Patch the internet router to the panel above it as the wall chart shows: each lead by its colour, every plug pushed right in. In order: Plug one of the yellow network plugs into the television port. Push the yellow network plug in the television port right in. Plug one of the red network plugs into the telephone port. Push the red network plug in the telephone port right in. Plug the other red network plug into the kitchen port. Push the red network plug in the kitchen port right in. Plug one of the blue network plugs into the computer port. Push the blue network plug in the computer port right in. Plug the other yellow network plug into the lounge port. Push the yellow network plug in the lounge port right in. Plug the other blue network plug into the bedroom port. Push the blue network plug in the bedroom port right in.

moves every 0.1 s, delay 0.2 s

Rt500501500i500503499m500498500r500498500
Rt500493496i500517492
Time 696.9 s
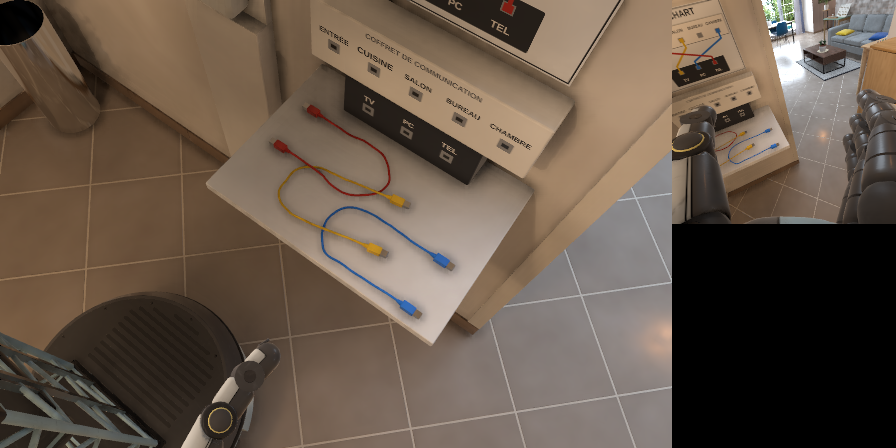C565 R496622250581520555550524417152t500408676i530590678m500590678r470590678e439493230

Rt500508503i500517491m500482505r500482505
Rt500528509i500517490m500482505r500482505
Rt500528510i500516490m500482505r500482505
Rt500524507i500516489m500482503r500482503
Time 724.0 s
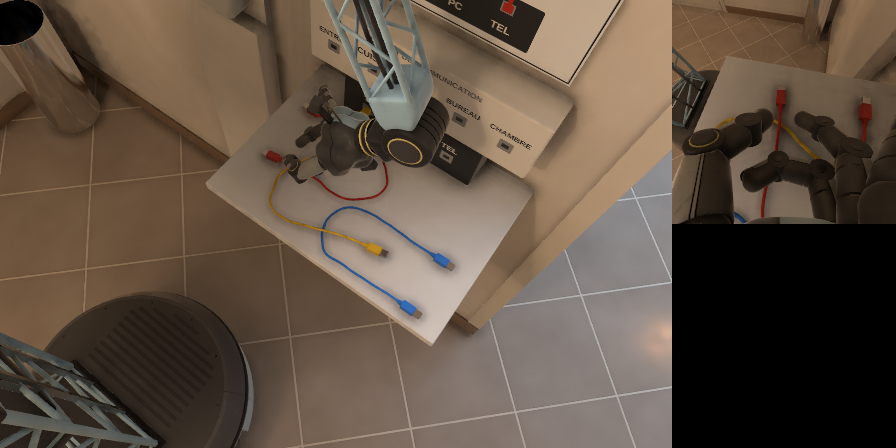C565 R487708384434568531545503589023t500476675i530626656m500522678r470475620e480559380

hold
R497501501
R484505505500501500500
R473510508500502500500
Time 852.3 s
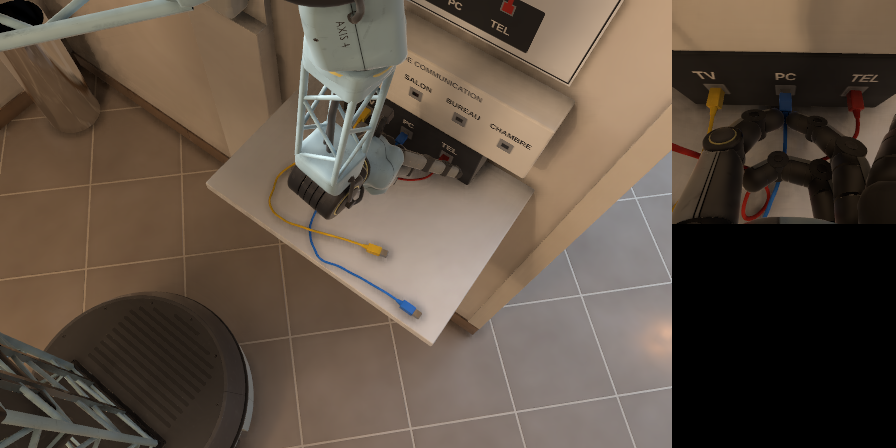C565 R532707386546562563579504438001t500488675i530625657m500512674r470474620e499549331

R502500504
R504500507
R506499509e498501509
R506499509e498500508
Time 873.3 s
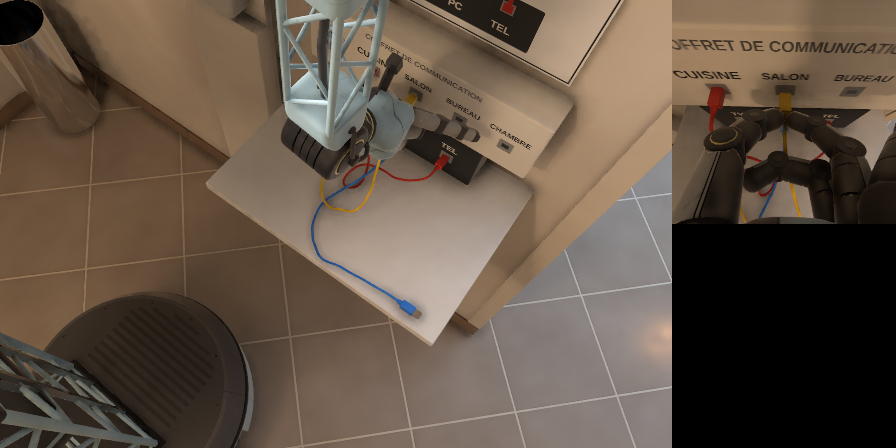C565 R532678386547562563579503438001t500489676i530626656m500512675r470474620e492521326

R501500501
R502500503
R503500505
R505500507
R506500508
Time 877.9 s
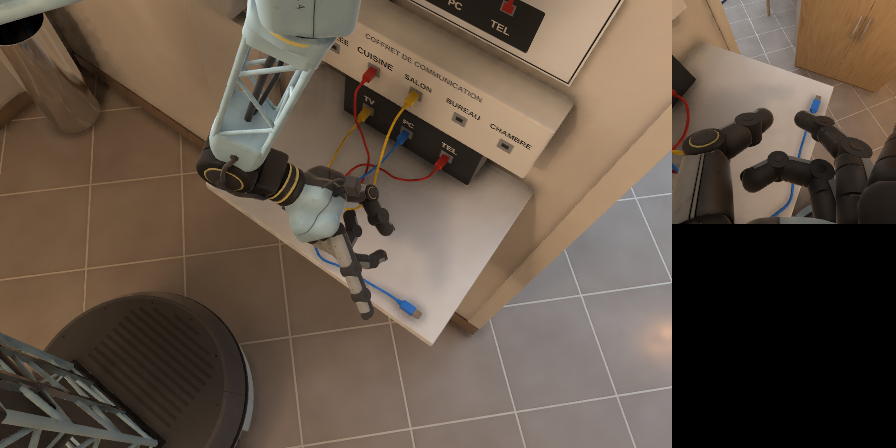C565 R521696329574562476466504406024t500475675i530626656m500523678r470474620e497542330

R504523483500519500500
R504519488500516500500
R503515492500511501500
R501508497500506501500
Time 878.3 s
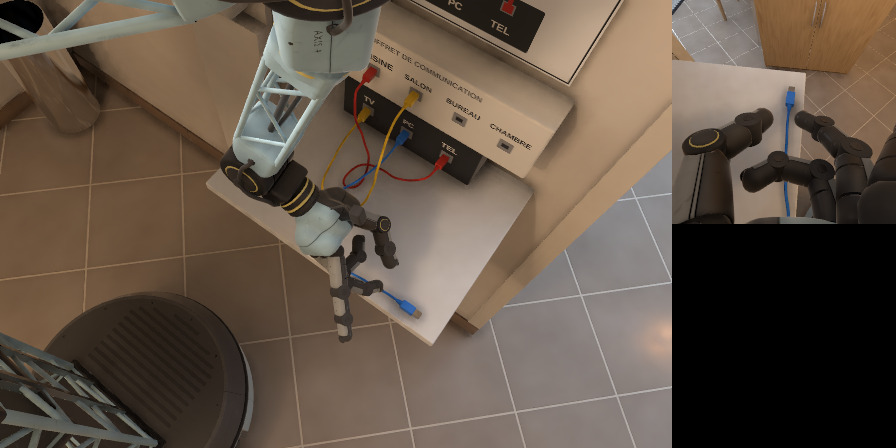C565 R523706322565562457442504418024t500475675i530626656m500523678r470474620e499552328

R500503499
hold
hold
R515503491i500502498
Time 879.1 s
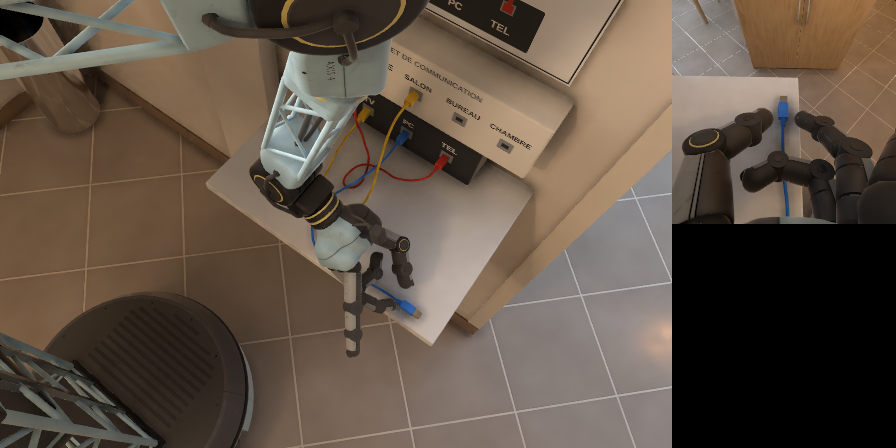C565 R531712315562562453438503422024t500475675i530628654m500523678r470474620e500556324

R501512500
R500506500i500499500
R499502500500499500500
Ri500499501
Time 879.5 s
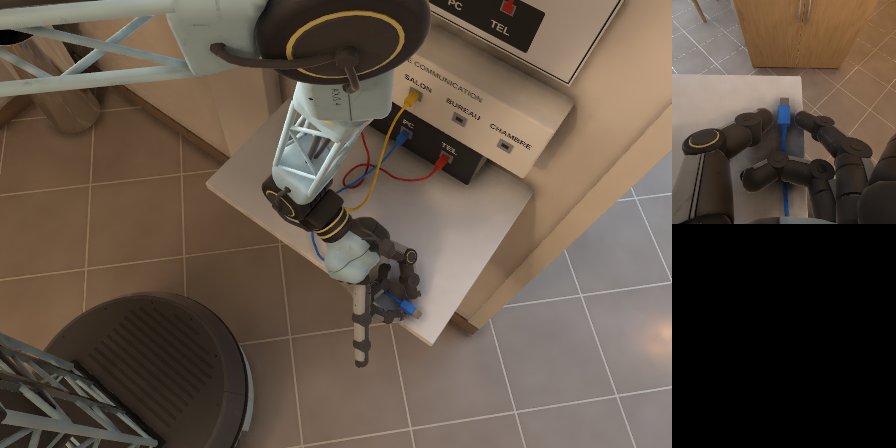C565 R533717314563562453438503422023t500475675i530628654m500522678r470474620e501561324

Ri500499501
hold
Ri500499501
R500500500i500499501
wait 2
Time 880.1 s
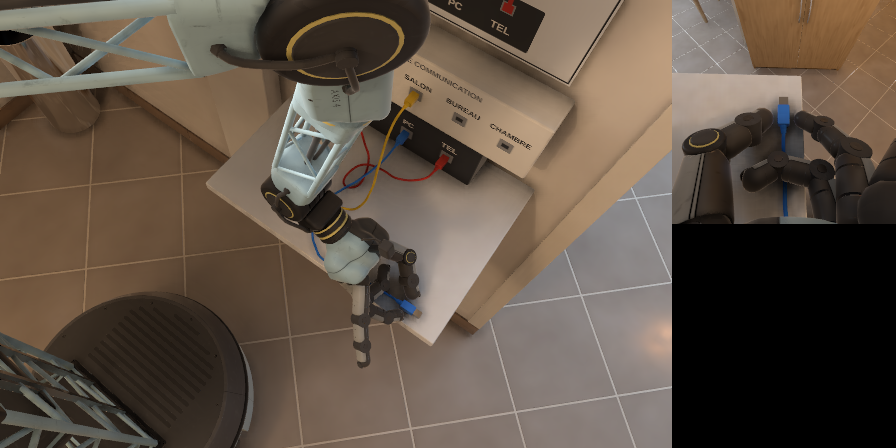C565 R533717314563562453438503421023t500475675i530626655m500522678r470474620e501561324

hold
Rt500502501m500498500
Rm500495498
hold
Rt500503501m500496499
hold
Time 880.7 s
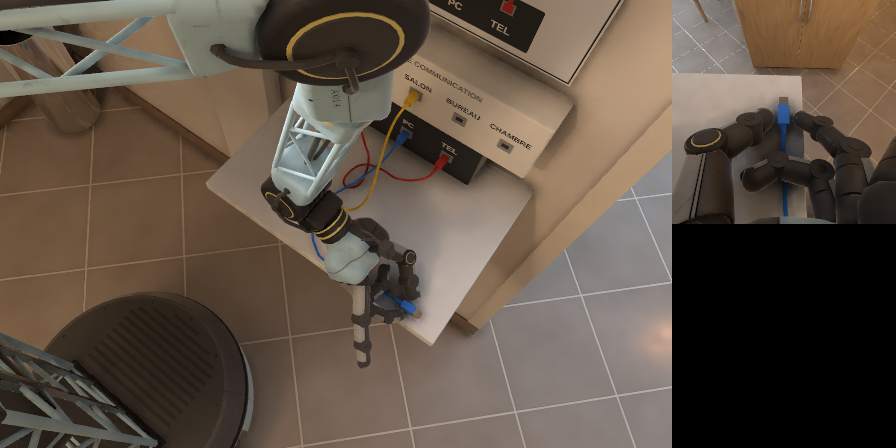C565 R533717314563562454439503421019t500477676i530625656m500519677r470474620e501561324

hold
Rt500502500
hold
hold
Rt500505499m500495498
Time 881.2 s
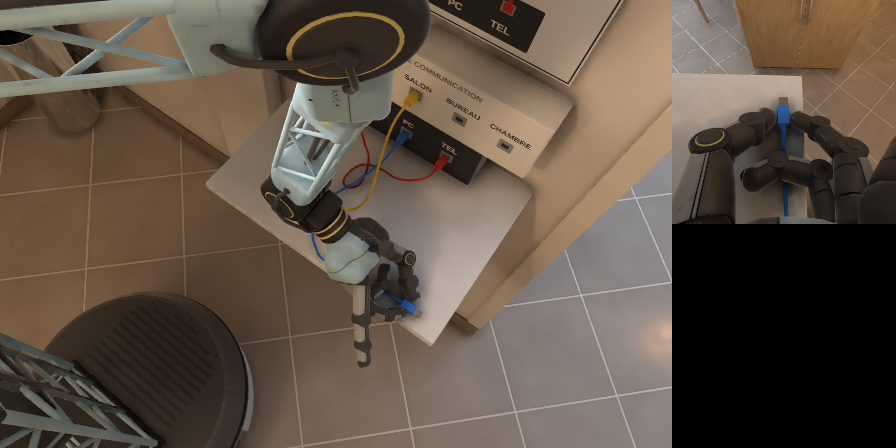C565 R533717314563562454439504421015t500478677i530625656m500517677r470474620e501561324

Rt500504500
Rm500495498
Rt500504500m500495498
hold
Rt500505499
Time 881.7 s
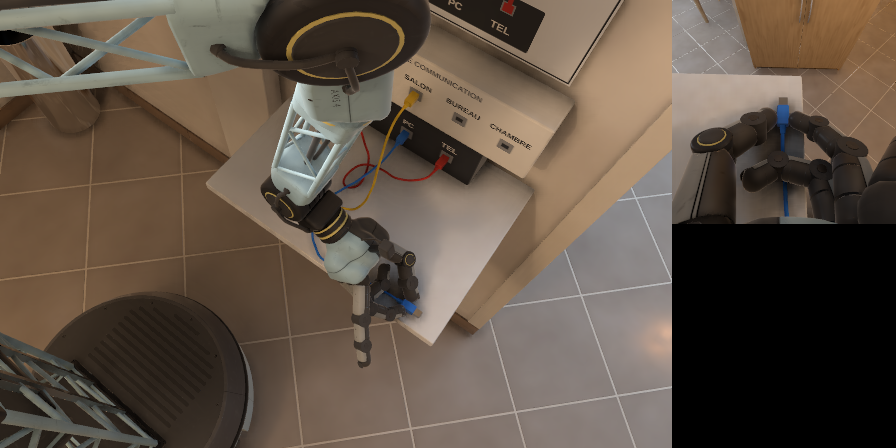C565 R533717314563562454439504421012t500480677i530625656m500515676r470474620e501561324

Rt500507498
Rt500508497
Rt500508497
hold
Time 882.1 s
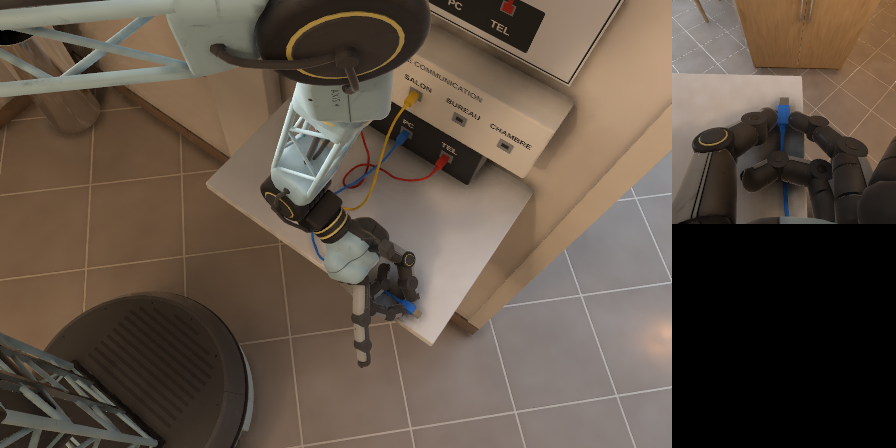C565 R533717314563562454439504421011t500481677i530625656m500515676r470474620e501561324

hold
Rm500494498
R499500500
hold
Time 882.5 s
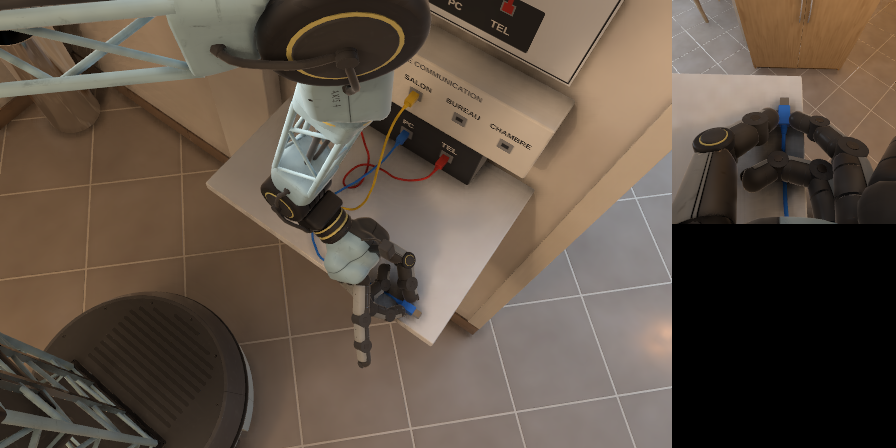C565 R533717314563562454439504421010t500482677i530625656m500516676r470474620e501561324

R500500500
hold
hold
hold
hold
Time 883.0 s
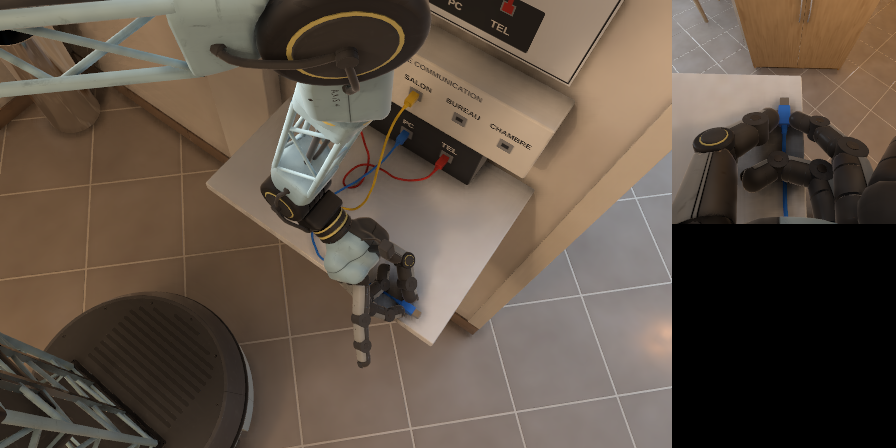C565 R532717314563562454439504421010t500482677i530625656m500516676r470474620e501561324

hold
R500504500
R500506500
R499507500t500503499
R499505499
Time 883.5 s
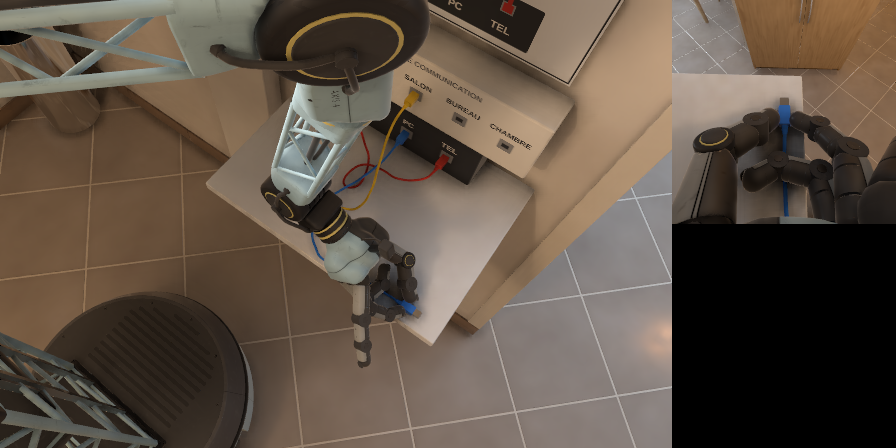C565 R533717314563562454439504421010t500483676i530625656m500517676r470474620e501562324

R499500499t500503499
R499494499
R499484498
R498477498
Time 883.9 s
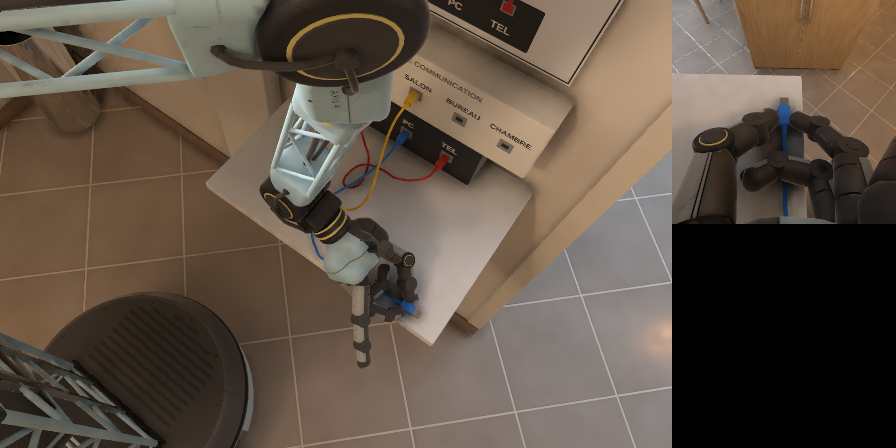C565 R532716314563562454439504421010t500482676i530625656m500516676r470474620e501560324

R499483498
hold
hold
hold
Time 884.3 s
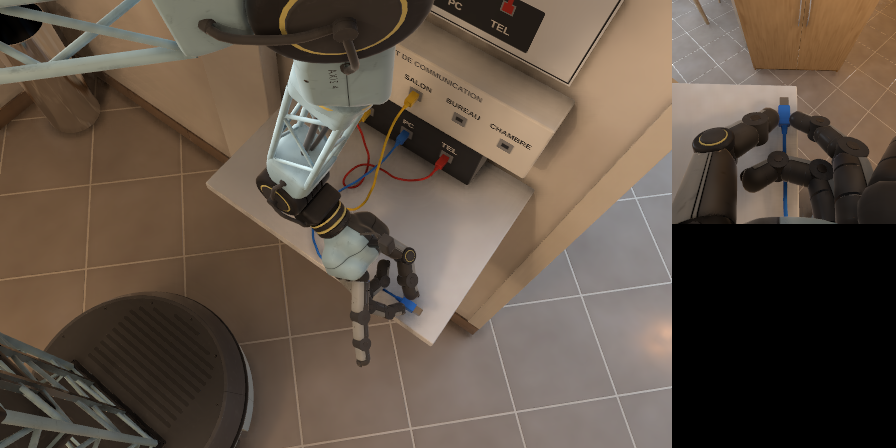C565 R532710313563562454439504421010t500482676i530625656m500516676r470474620e500554323

R500495504500496500500
R501489508500491500500
R502488513500486499500
R504489518500483499500
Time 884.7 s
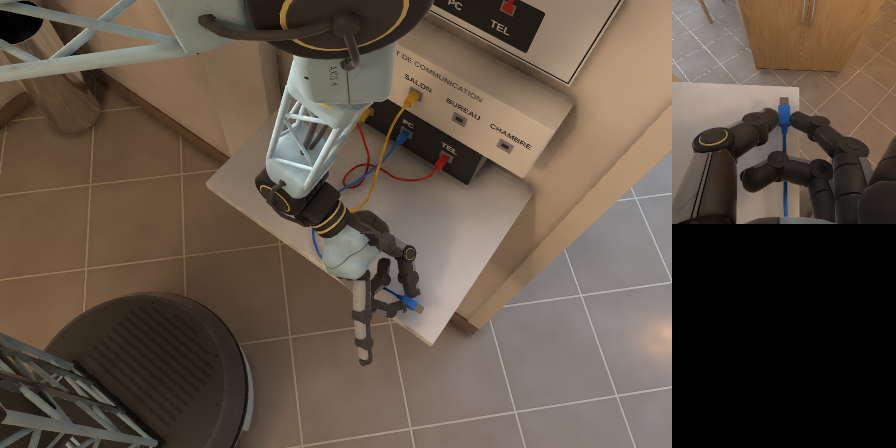C565 R532708315566562458444503417010t500482676i530625656m500516676r470474620e500552323

R505491521500482500500
R506492521500482500500
R506493522500482500500
R507493522500482499500
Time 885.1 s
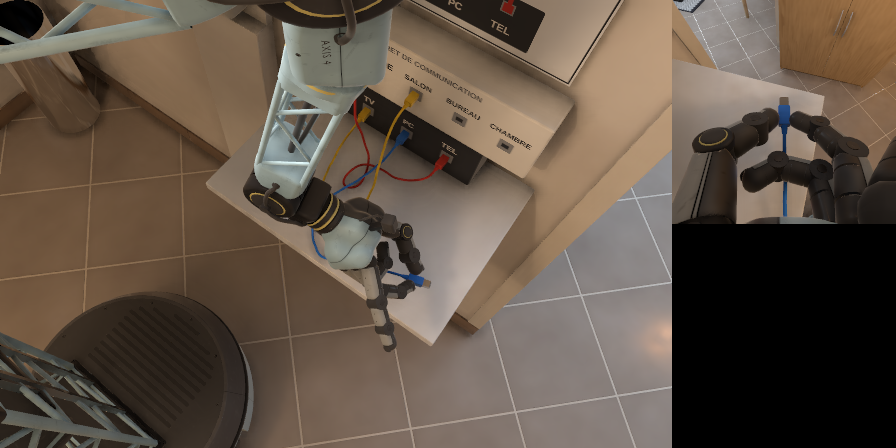C565 R535704324575562476467503406010t500482676i530625656m500516676r470474620e499547325

R507494522500482499500
R507495522500481500500
R508495522500481500500
R508495522501482500500
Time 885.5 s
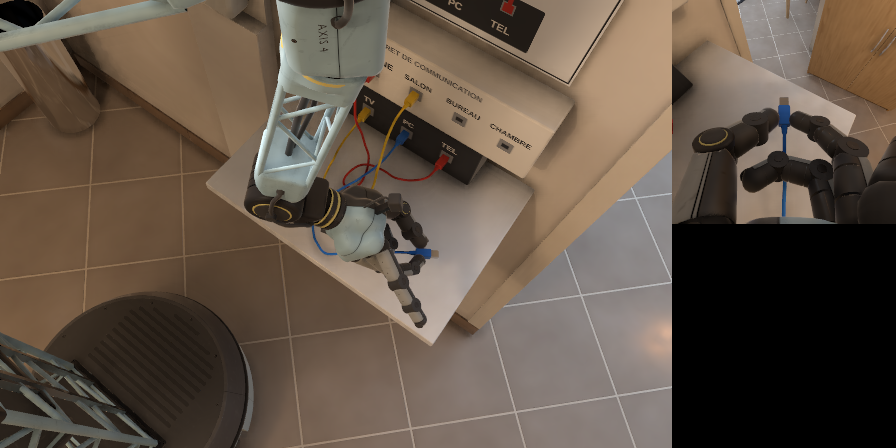C565 R538701334579561496493502400010t500482676i530625656m500516676r470474620e498544326

R508495523501482500500
R507496522501481500500
R507497522500481500500
R507498522500482500500
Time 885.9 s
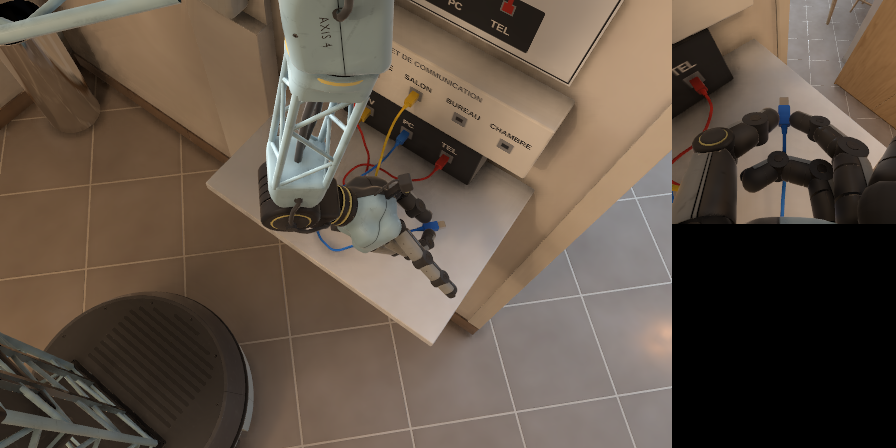C565 R542699344577561518520503402010t500482676i530625656m500516676r470474620e498542325

R506498524501482500500
R505498524501481500500
R506499523501481500500e501500495
R505500524500482500500e501502496
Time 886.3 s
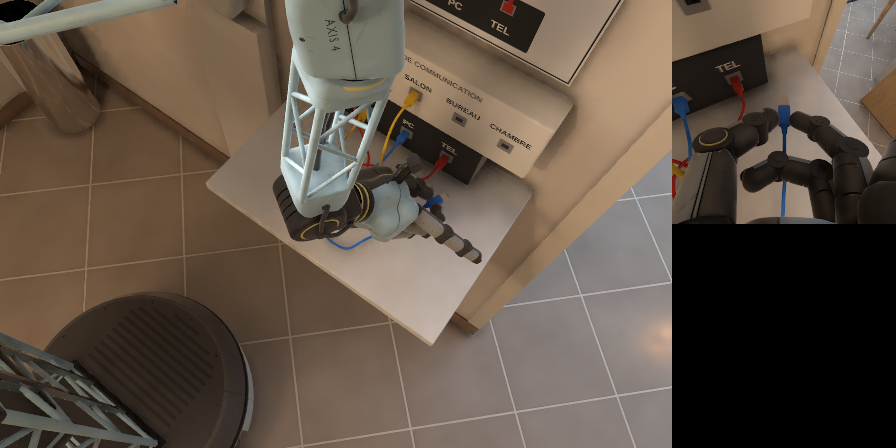C565 R545698355570561538546502411010t500482676i530625656m500516676r470474620e498540323

R505501525500482500500e501503496
R505502525501482500500
R505503521501484500500
R506504518500487500500
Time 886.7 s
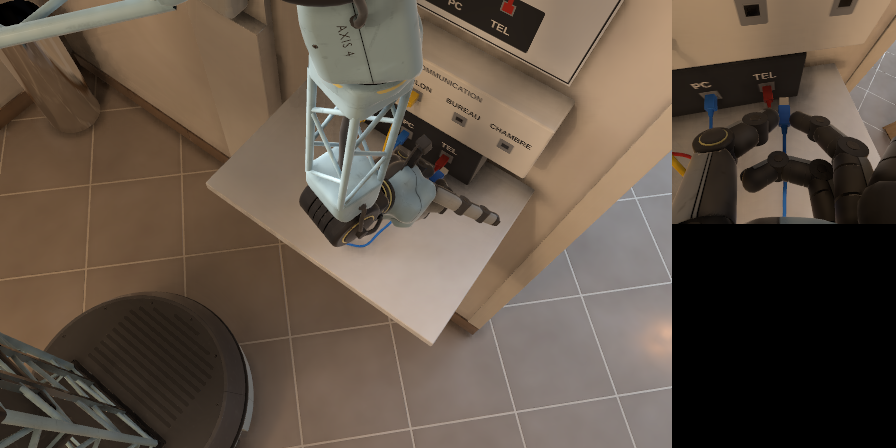C565 R547698366557561555568502427010t500482676i530625656m500516676r470474620e498541322

R506505513500492500500
R506505509
R503503504
hold
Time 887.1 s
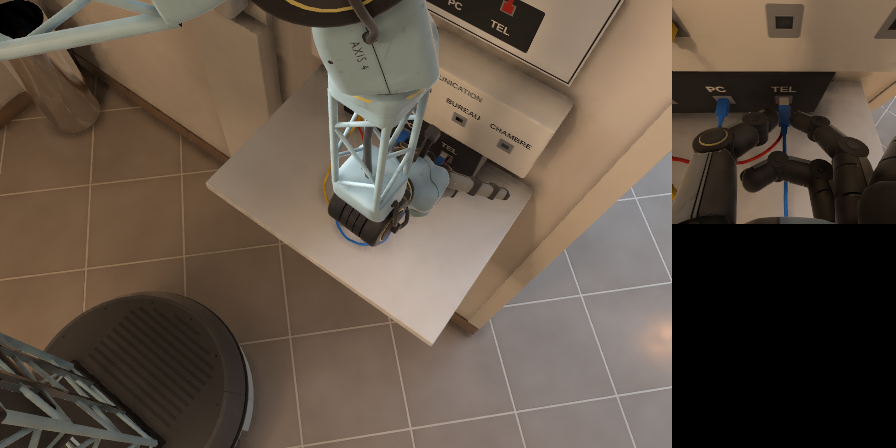C565 R550701372550561562577502436010t500482676i530625656m500516676r470474620e499545321

hold
R501501503496500503500i500501500
R502503505492500505500i500501499
R503505506
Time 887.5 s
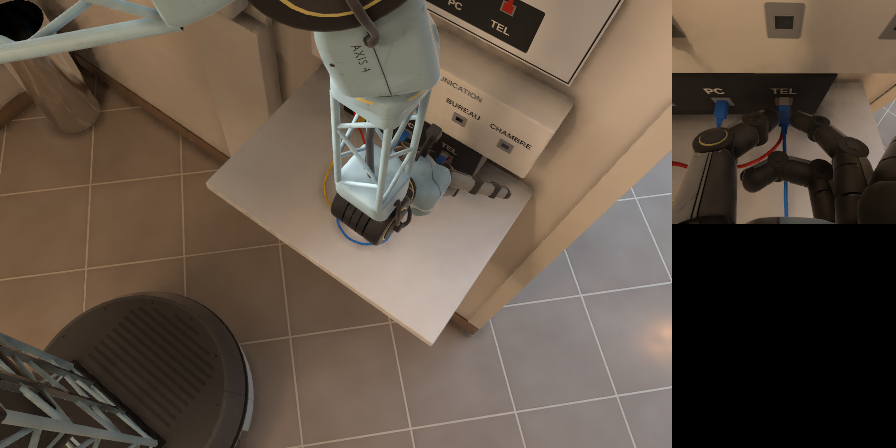C565 R550701373549563561577502436010t500482676i530625656m500516676r470474620e499544323

R503506505500500499500
R503506503504500497500
R503506503506500496500
R502505503
